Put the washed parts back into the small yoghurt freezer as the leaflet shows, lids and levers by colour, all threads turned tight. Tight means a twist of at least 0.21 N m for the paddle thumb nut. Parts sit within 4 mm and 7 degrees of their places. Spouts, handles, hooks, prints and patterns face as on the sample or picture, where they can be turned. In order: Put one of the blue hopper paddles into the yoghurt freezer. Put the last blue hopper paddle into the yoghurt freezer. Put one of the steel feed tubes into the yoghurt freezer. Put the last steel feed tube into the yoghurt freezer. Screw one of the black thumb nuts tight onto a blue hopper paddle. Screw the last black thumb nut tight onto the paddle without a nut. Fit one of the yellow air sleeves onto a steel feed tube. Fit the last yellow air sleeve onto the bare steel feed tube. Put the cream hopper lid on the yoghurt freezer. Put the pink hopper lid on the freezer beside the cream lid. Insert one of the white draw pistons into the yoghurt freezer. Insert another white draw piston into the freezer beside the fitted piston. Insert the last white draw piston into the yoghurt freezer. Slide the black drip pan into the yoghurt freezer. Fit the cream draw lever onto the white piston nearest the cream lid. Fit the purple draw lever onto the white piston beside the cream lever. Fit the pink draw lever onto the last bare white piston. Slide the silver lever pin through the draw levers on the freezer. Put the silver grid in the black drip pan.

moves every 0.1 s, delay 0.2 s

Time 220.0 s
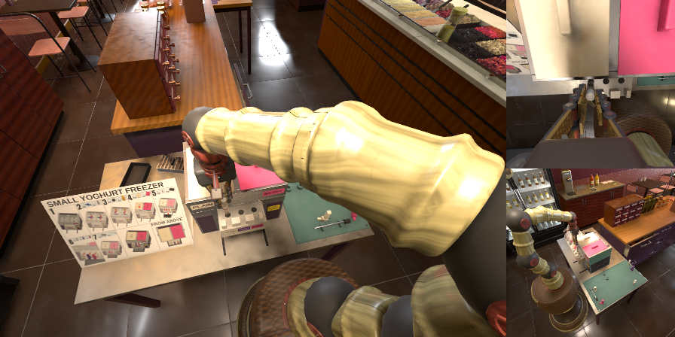C554 R476643326500600500598500522015e543530258

hold
hold
hold
hold
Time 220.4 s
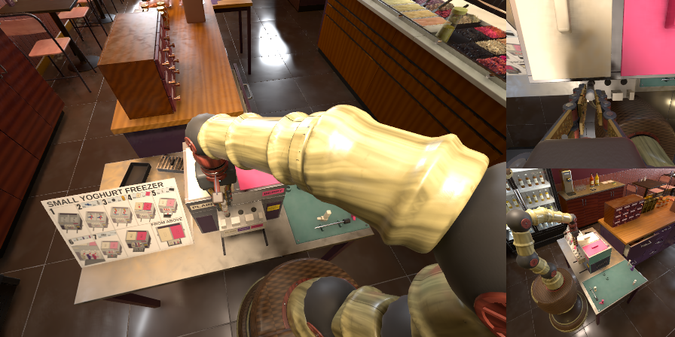C554 R476645326500600500598500521015e542530259

hold
R503500499
R504501499
R504503499
R503504499
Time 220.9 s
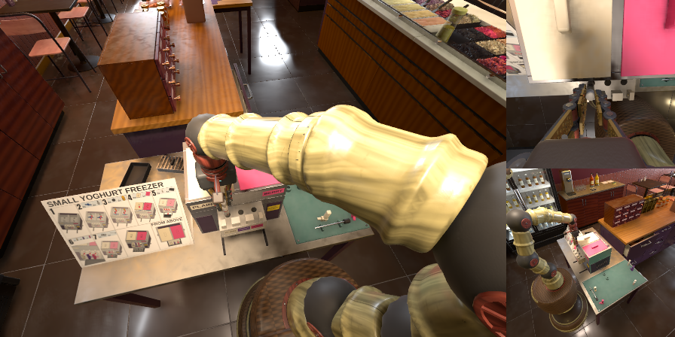C554 R477645326500600500598500521015e542530259

R502505499
R502504499
R502504499
R502506499
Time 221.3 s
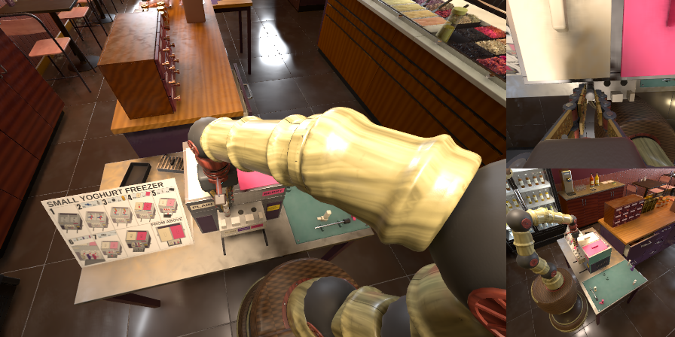C554 R477647326500600500598500521015e542530259

R501508499
R501509499
R501511499
R502512499
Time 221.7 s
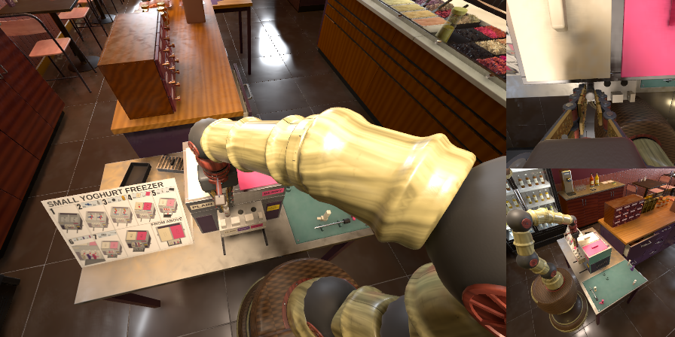C554 R476648327500600500598500521015e541530260

R502513498
R502513498
R502513498
R502513498
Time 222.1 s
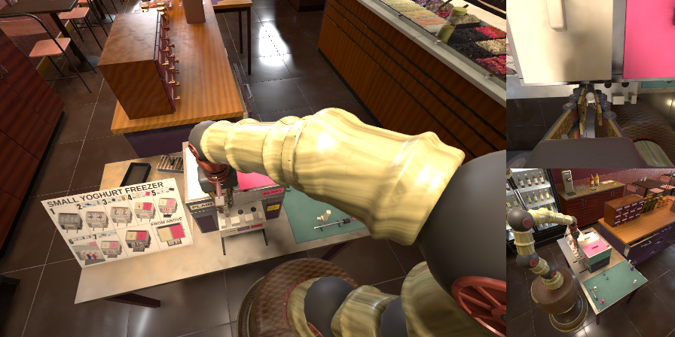C554 R476650327500600500598500521015e540531261

R502513498
R502513498
R502513498
R502512498
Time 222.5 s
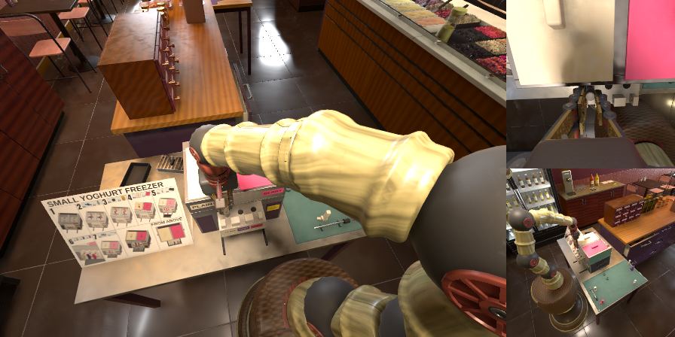C554 R476653327500600500598500521015e539531262

R502512498
R502512498
R502513498
R502513498
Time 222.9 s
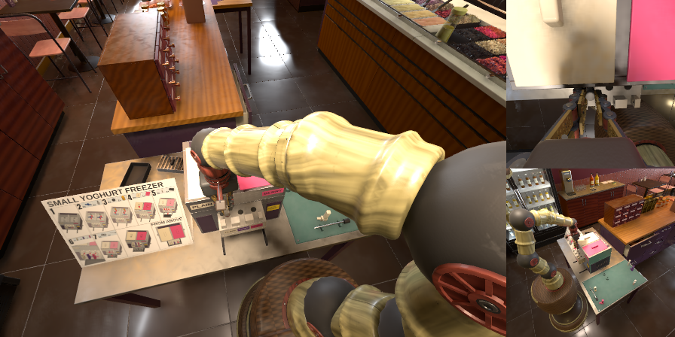C554 R476655327500600500598500521015e538531263

R502513498
R502513498
R502513498
R502513498
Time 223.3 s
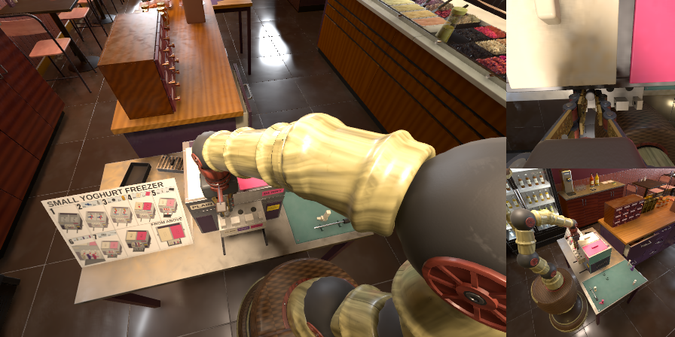C554 R476657327500600500598500521015e537531264

R502513498
R502513498
R502514498
R502516498
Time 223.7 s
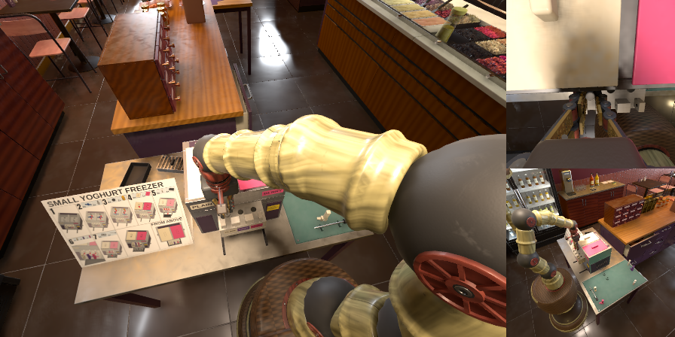C554 R476659327499600501598500521015e536532265

R501499499
hold
hold
hold
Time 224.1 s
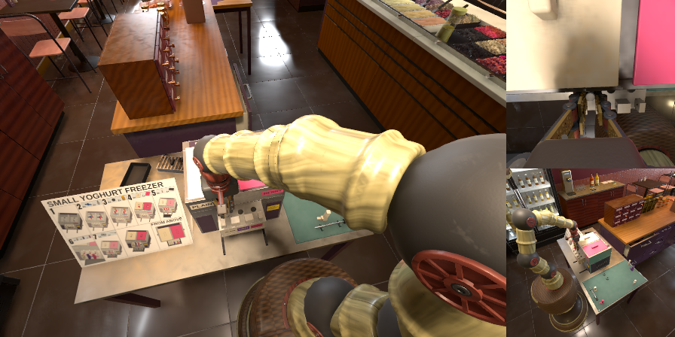C554 R477659326500600500598500521015e537532264

hold
hold
R502497499500500500513
hold
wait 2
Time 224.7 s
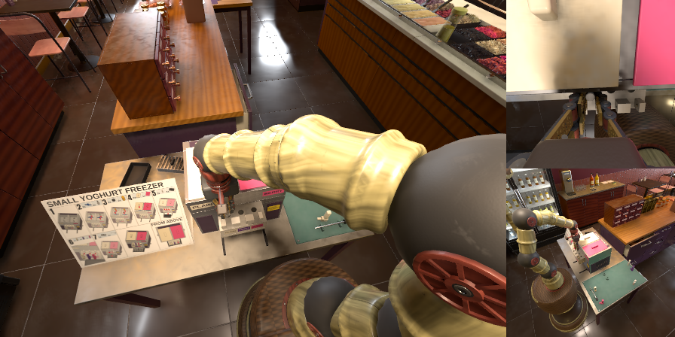C554 R477659326500600500598500521016e537531264

hold
R501499499
hold
hold
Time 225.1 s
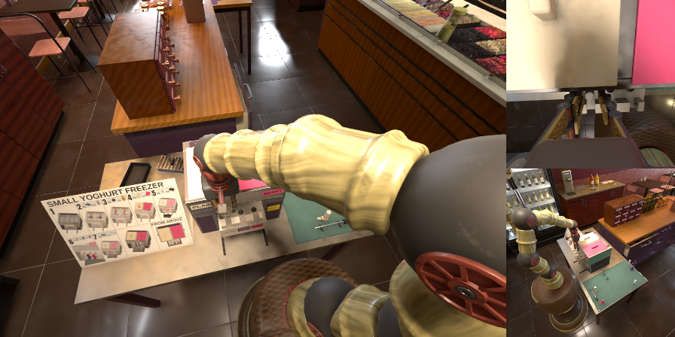C554 R477659326500600500598500521029e537531264

R502486499501500501504
R504472500
R515460503
R528458506
R538462514
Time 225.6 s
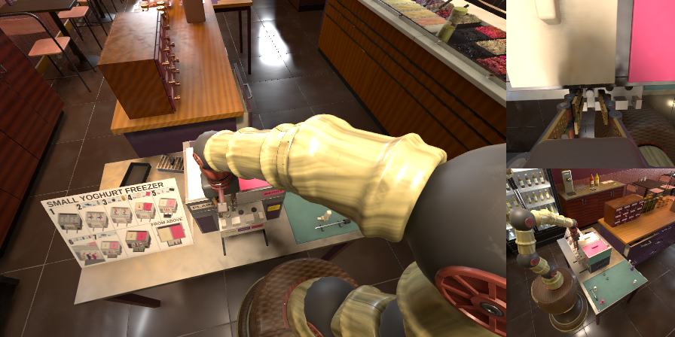C554 R478652326499600501598501522029e542530259

R543469522
R546479530
R546485535
R545492538
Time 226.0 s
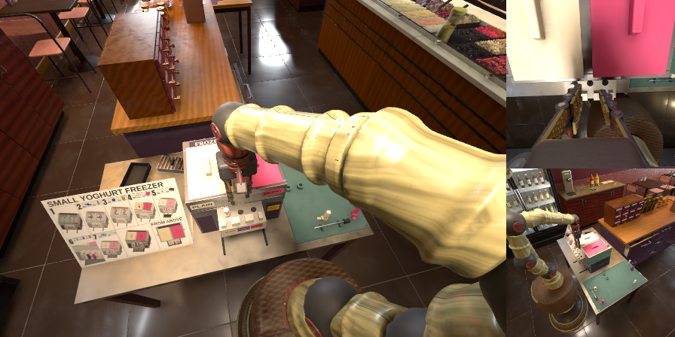C554 R492638333498600501598502522033e546529252

R545496539
R545499540
R544501541
R543505542
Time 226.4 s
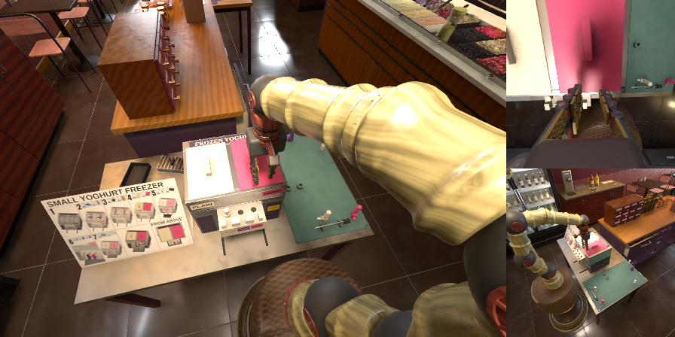C554 R510635348498600500598502522033e543529257

R543508542
R542512541
R541516541
R539521540
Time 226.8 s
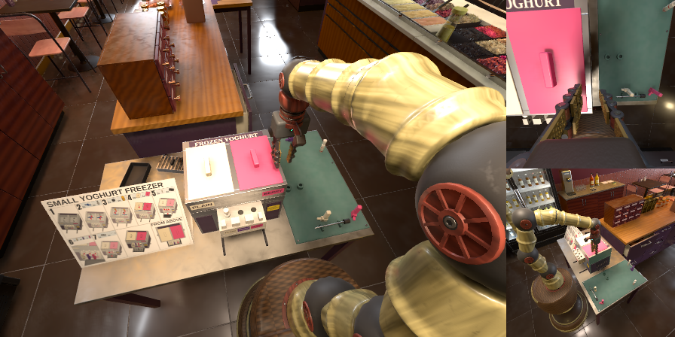C554 R527638365498600500598501521033e541530271

R538525540
R536527539
R535528538
R534528539501500500500
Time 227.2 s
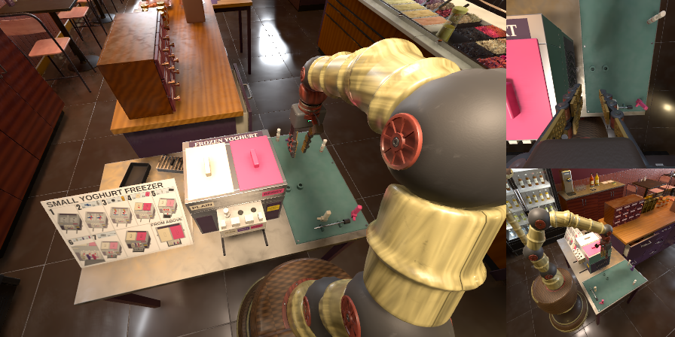C555 R541646381499600500598501521033e543534288

R534529539
R535529540
R534528540
R534527540
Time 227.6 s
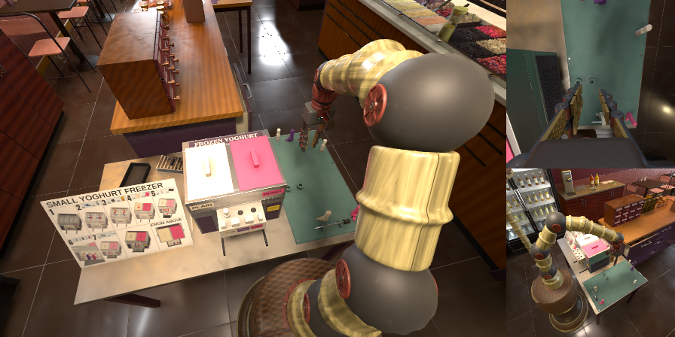C555 R555657397498600500598502522033e548542306

R534527540
R533528540
R533528540
R533528540
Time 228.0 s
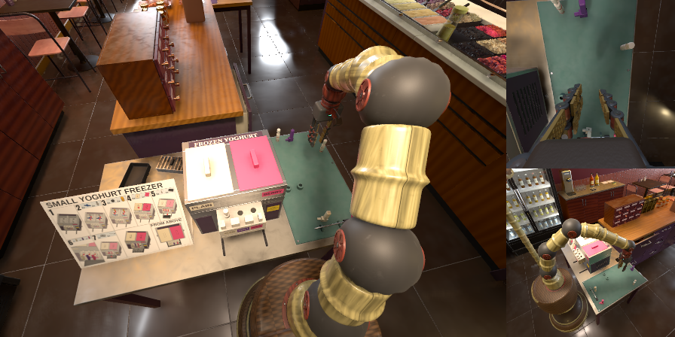C555 R568668413498600500598502521033e555553323

R533528539
R531529538
R528529534
R519527524
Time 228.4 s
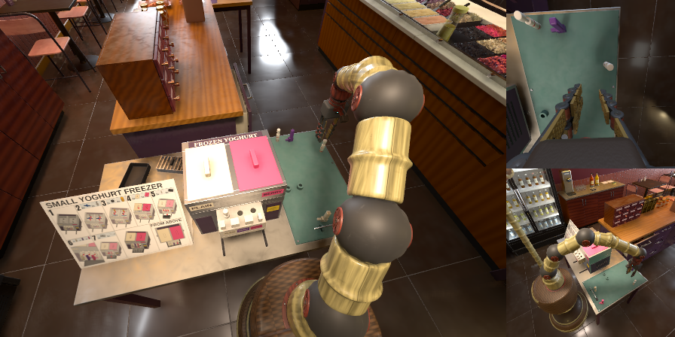C555 R581680429498600500598502521033e562568337

R510524512
R503513504
R500504500
hold
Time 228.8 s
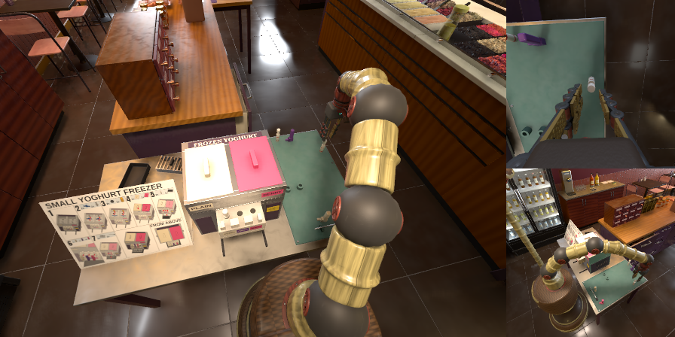C555 R588690437498600500598502522033e565578344

hold
hold
hold
hold
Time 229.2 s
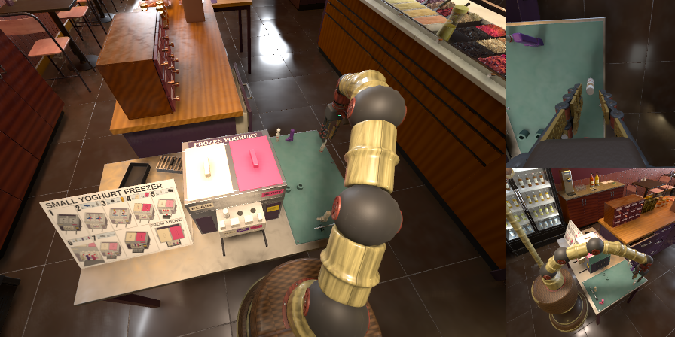C555 R588691438499600501598501522033e565578344

R498498498
hold
hold
R499498499
